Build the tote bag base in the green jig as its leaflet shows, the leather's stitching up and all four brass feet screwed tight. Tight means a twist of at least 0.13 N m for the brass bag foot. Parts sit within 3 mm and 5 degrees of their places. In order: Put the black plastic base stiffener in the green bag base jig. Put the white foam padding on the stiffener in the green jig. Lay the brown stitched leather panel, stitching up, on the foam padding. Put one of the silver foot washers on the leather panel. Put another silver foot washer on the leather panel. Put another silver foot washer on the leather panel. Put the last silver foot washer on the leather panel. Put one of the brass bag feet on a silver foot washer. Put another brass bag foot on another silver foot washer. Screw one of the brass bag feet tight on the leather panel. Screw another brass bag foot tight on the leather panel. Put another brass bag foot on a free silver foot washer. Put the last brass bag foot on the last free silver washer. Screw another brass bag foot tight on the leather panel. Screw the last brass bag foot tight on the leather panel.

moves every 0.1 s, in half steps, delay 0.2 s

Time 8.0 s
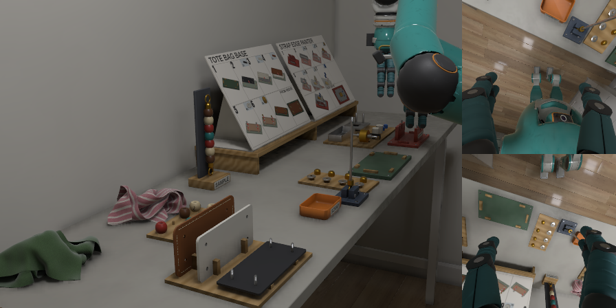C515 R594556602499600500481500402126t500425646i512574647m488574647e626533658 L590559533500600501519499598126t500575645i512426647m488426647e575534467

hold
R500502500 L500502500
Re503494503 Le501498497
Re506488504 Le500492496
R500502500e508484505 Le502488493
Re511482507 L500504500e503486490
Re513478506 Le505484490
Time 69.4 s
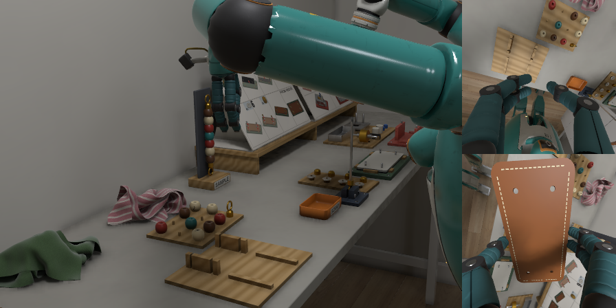C515 R564551575469595501406469517093t500442645i512553647m488553647e647516607 L497553501503600505514495599023t500521645i512481646m488480646e503508425

R564520606497524479500 Lt500499500i500500501m500501500
R563532602497524479500 Lt500495498i500503499m500504499
R563546599497520481500 Lt500491497i500507498m500507498
R559560594498514489500 Lt500500501i500501500m500500501
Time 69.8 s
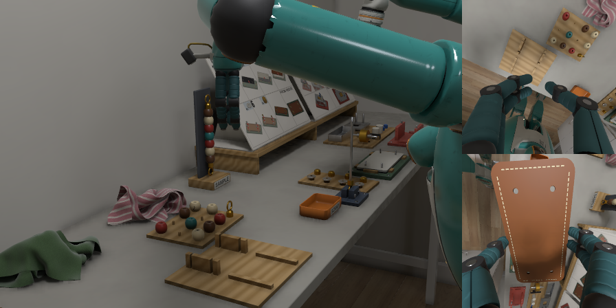C515 R579554598484599502408485535093t500442645i512553647m488553647e661513604 L496552500500600500509500600020t500518645i512481646m488482646e503508426

R555574587500510494500 Lt500498500i500502500m500502500
R550582578500508494500 Lt500506503i500497502m500496502
R545590572500506494500 Li500497501
R544598571500506494500 Lt500504501
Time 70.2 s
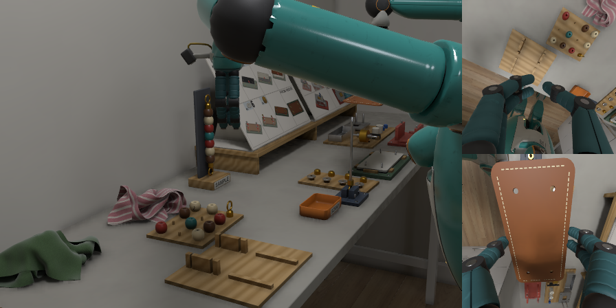C515 R592568618493600501411493544093t500442645i512553647m488553647e669512601 L497552500500600500509500600013t500514644i512485645m488485646e503508426

R541594565500506494500 Lm500499500
R536586556500508494500
R530572543
R519556528500502497500
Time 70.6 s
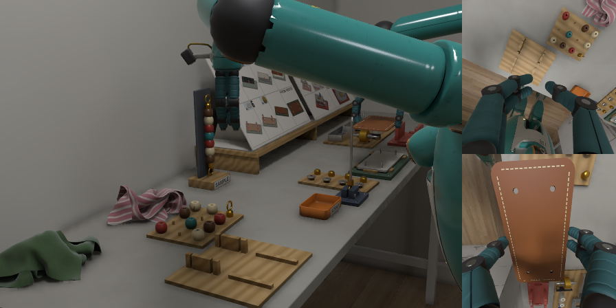C515 R601588632497600500412497548093t500442645i512553647m488553647e668515602 L497552500500600500509500600020t500519645i512482646m488482647e503508426

R512546516502502499500
R504542507
R503540503
R500536500500500500500
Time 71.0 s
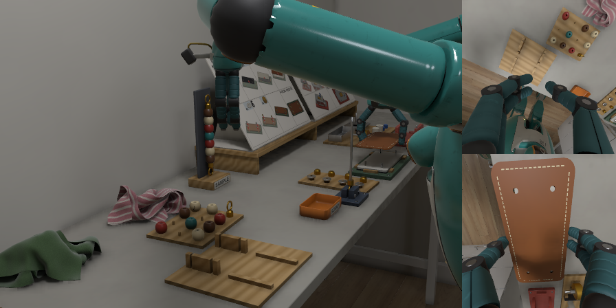C515 R606600638499600501414499550093t500442645i512553647m488553647e667519603 L497552500500600500509500600020t500519645i512482646m488482647e503508426

R500526500
hold
hold
hold
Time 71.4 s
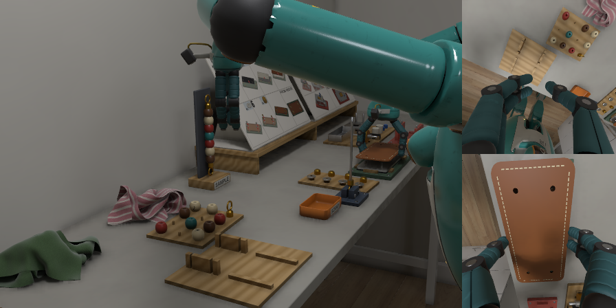C515 R606607638499600500414499550093t500442645i512553647m488553647e666521604 L497552500500600500509500600020t500519645i512482646m488482647e503508426

hold
R500500500
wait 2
R499502498
R499506498
R499508498500502500500
R500510500e496498501
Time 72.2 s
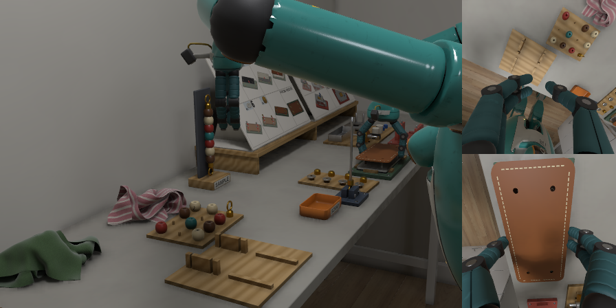C515 R605608638499600501414499550093t500442645i512553647m488553647e666521604 L497552500500600500509500600020t500519645i512482646m488482647e503508426

R500510500
R498508501
R502512499
R500510500
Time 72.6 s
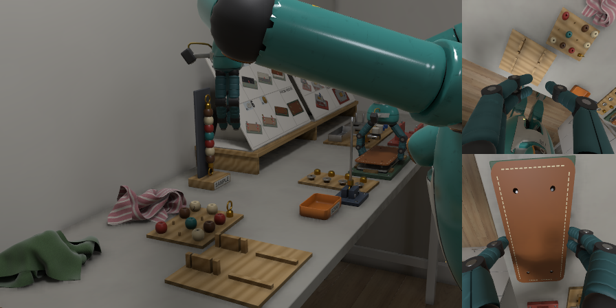C515 R605610638499600501414499551093t500442645i512553647m488553647e665522605 L497552500500600500509500600020t500519645i512482646m488482647e503507426

R500510500
R500510500
R500508500
hold
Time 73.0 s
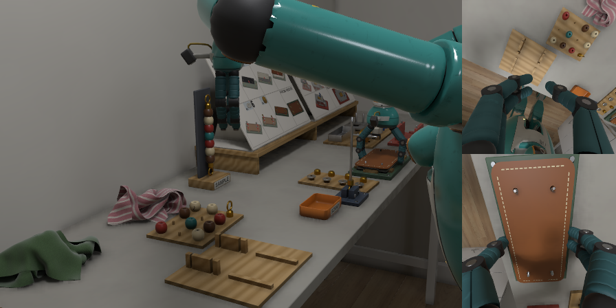C515 R605612638499600501414499551093t500443645i512553647m488553647e665523605 L497552500500600500509500600020t500519645i512482646m488482647e503507426

Rt500503500i500498500m500498500
Rt500499500i500500501m500500501
Rt500499500i500502500m500502500
Rt500497500i500503500m500503500
Rt500496500i500504500m500504500
Rt500493500i500508500m500508500
Rt500495500i500508500m500508500
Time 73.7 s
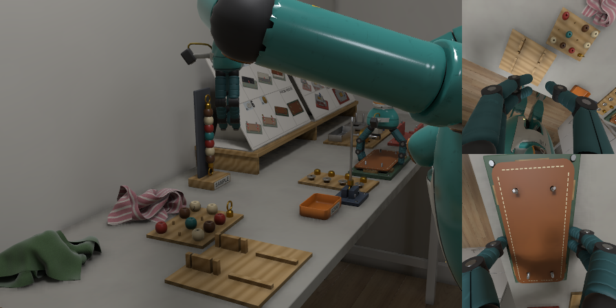C515 R605613638499600501414499551100t500439645i512556647m488556647e665523605 L497552500500600500509500600020t500519645i512482646m488482647e503507426

hold
hold
hold
Rt500501501
hold
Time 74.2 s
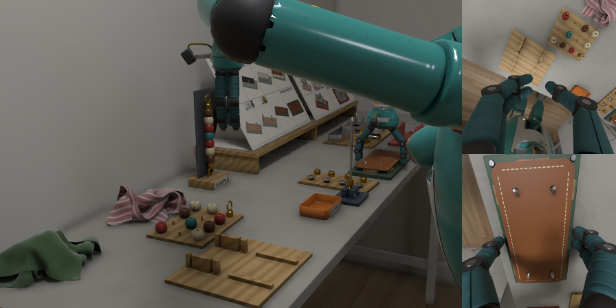C515 R605612638499600501414499551112t500434645i512563647m488563647e665523605 L497552500500600500509500600020t500519645i512482646m488482647e503507426

Rt500501500
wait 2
R500486500
R500470500
R500450500
R499438498
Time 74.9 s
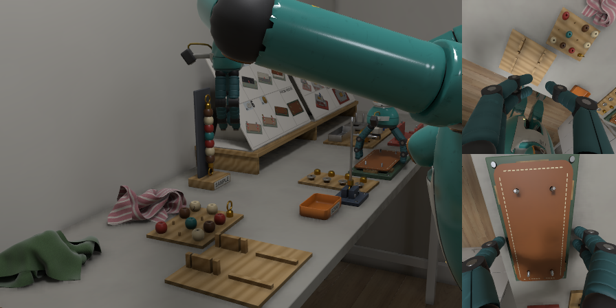C515 R605609638499600501414499551111t500435645i512563647m488563647e665521605 L497552500500600500509500600020t500519645i512482646m488482647e503507426

R498444501
R500462500
R498480501
hold
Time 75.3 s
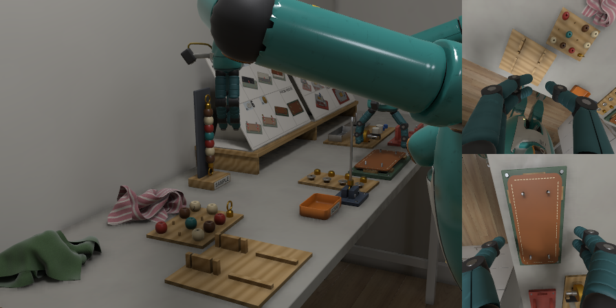C515 R605598638499600501414498551111t500435645i512563647m488564647e667517603 L497552500500600500509500600020t500519645i512482646m488482647e503507426

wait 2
Rt500499500i500501500m500501500
Rt500497501i500504500m500503500
Rt500493501i500507500m500507500
Rt500492500i500508500m500508500
Rt500494500i500506500m500507500
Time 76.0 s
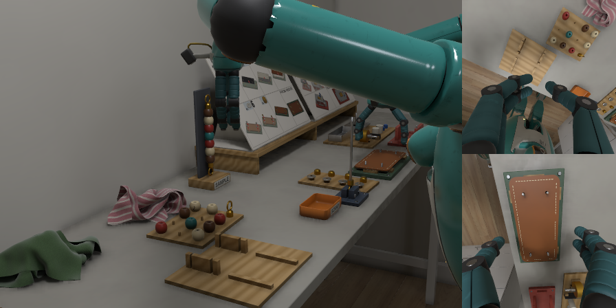C515 R605597638499600501414499551116t500433646i512566647m488566647e667517603 L497552500500600500509500600020t500519645i512482646m488482647e503507426

hold
Rt500499500m500501500
hold
hold
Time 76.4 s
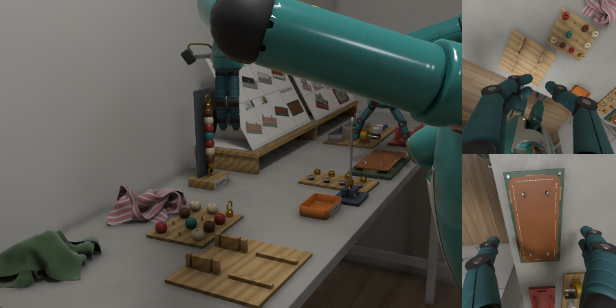C515 R605598638499600501414499551126t500425646i512574647m488574647e667517603 L497552500500600500509500600020t500519645i512482646m488482647e503507426

R496500493500486500500t500508500i500492500m500491500
R491502484500468500500t500512500i500488500m500488500
R485504471500440500500t500511499i500489499m500489499
R477504459500416500500t500508499i500490499m500490499
R472504450500400500500t500506500i500489500m500489500
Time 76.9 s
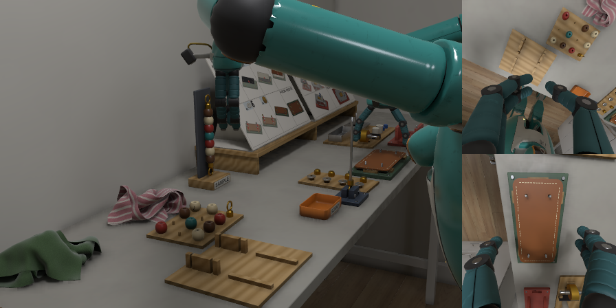C515 R604598636499600500407499536112t500435646i512564647m488564647e667517603 L497552500500600500509500600020t500519645i512482646m488482647e503507426

R471506449500394500500t500506500i500488500m500488500
R469506447500392500500t500506500i500488500m500488500
R469506447500392500500t500507500i500488496m500488495
R471506446500392500500t500508500i500488490m500488490
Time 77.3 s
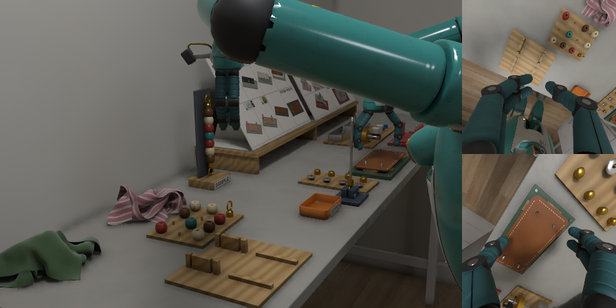C515 R598599625500600500407500462090t500443646i512550647m488550647e665519604 L497552500500600500509500600020t500519645i512482646m488482647e503507426

R471506446498390501500t500508500i500487485m500487485e480508507
R471506446498390501500t500509496i500489488m500489489
R469506447501392502500t500509492i500490494m500490494
R472508450501396502500t500509489i500491498m500491498
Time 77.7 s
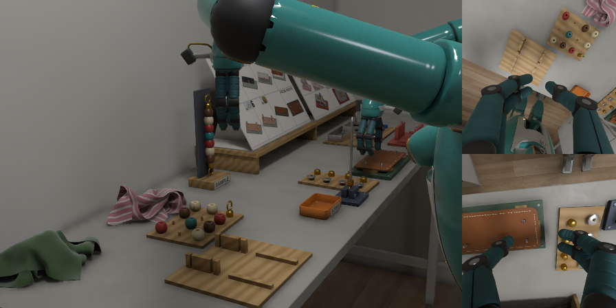C515 R591601614500600499464500407063t500453646i512533634m488533634e661522606 L497552500500600500509500600020t500519645i512482646m488482647e503508426

R475508453500404500500t500512487i500494499m500494499
R476508455500434500500t500510491
R475512453498466501500t500508495
R472518450498488501500t500506499i500499500m500499500
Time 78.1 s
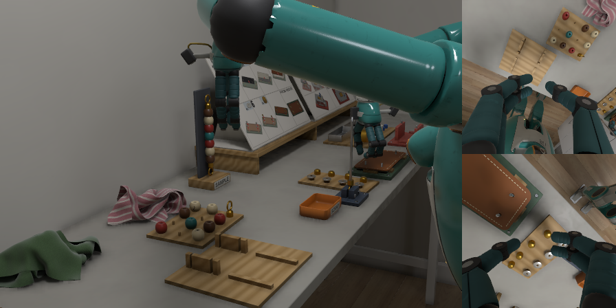C515 R585602603501600500537500407039t500467632i512524630m488523630e656526608 L497552500500600500509500600020t500519645i512482646m488482647e503508426

R471520449t500505500
R474518456
R481514466t500502500
R491508481 L500500500
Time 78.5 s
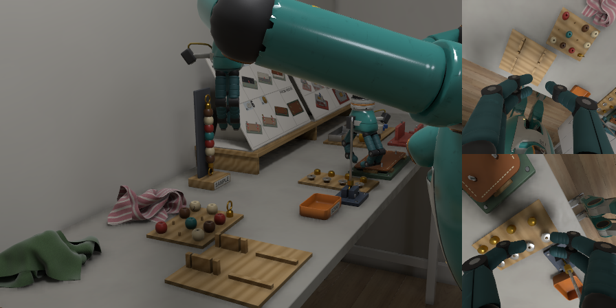C515 R579606592500600500545500411030t500475629i512523630m488522630e648532609 L497552500500600500509500600020t500519645i512482646m488482647e503508426

hold
R500500500
hold
hold
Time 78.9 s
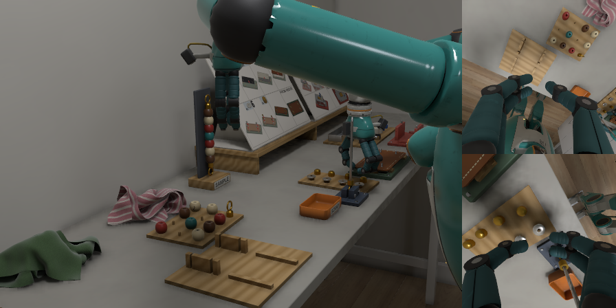C515 R577607589500600500545500411029t500476629i512523630m488522630e647534610 L497552500500600500509500600020t500519645i512482646m488482647e503508426

R504512502
R508524503
R508530503
R504530502e497504500
R501528502
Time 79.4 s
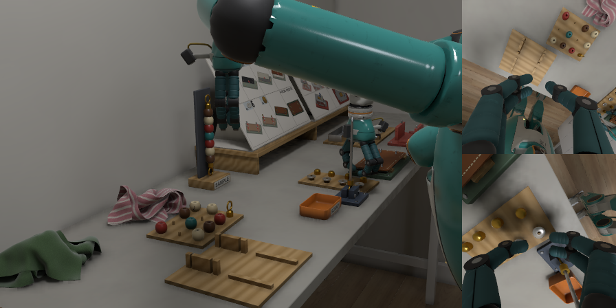C515 R578611589500600500545500411029t500476629i512523630m488522630e647535610 L496552500500600500509500600020t500519645i512482646m488482647e503508426

R500522500
R500514500
hold
hold
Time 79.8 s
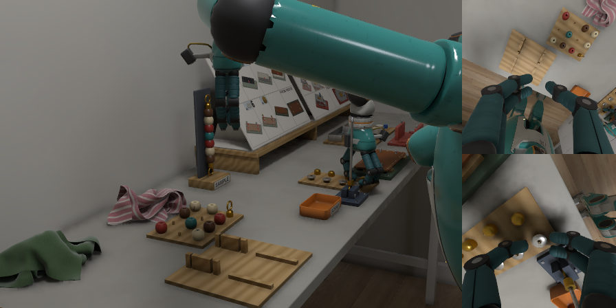C515 R578616590500600500545500411029t500476629i512523630m488522630e646537610 L496552500500600500509500600020t500519645i512482646m488482647e503507426

Rt500504500i500496500m500496500
Ri500495500m500495500
Rt500504500
Rt500503500i500495500m500495500
Rt500503500i500495500m500495500
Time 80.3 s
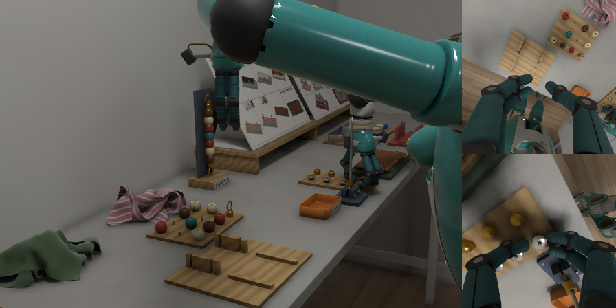C515 R578616590500600500545500411022t500479629i512519630m488519630e646537610 L496552500500600500509500600020t500519645i512482646m488482647e503507426

Rt500503500i500495500m500495500
Rt500503500i500495500m500495500
Rt500500499i500499500m500499500
Rt500502498i500499499m500499499
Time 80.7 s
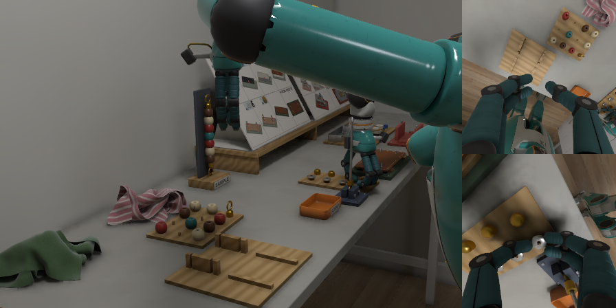C515 R578616590500600500545500411015t500482630i512514631m488514631e646537610 L496552500500600500509500600020t500519645i512482646m488482647e503507426

Ri500498498m500498498
Rt500504498i500497498m500496498
hold
hold
